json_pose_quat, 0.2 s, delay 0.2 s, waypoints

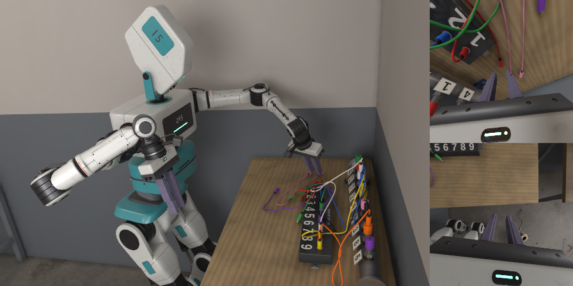R 335 -361 1049, 25 0 -97, 0 -100 0, 27. L 588 282 874, 16 42 -89, -94 33 -1, 27. Base. Camera 942 -1180 1659, -45 81 -39, 89 44 -11
{"right": {"position": [0.335, -0.361, 1.049], "rotation": [0.000, -0.992, 0.000, -0.124], "gripper": 0.027}, "left": {"position": [0.588, 0.282, 0.874], "rotation": [0.192, -0.562, 0.793, 0.132], "gripper": 0.027}, "base": [0.000, 0.000, 0.000]}

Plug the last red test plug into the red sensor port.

{"right": {"rotation": [-0.001, -0.992, 0.001, -0.127]}, "left": {"position": [0.589, 0.288, 0.862], "rotation": [0.107, -0.597, 0.792, 0.077]}}
